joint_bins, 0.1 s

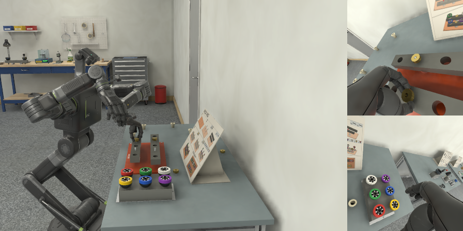R joints 132 71 -94 101 -104 97 -127, 473 -431 321, 0 0 -100, 88 -47 0, 96, tips 15 -12 123, 21 106 124, 4 106 125, -13 107 122, -28 104 102. L joints 105 -6 -100 94 87 -114 163, 396 -41 95, 0 0 -100, -41 -91 0, 25, tips 16 -28 125, 24 -68 126, 6 -68 126, -10 -40 66, -21 -39 59. Torso joints 226. Base. Camera 1093 -1653 706, -27 93 -26, 96 28 -1

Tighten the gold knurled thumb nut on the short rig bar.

128 128 128 128 128 128 128 255 128 128 128 128 128 128 128 128 128 128 128 128 128 128 128 130 136 127 146 110 140 98 59 129 125 127 128 128 128 128 131 128 128 128 128 128 128 128 128 128 128 128
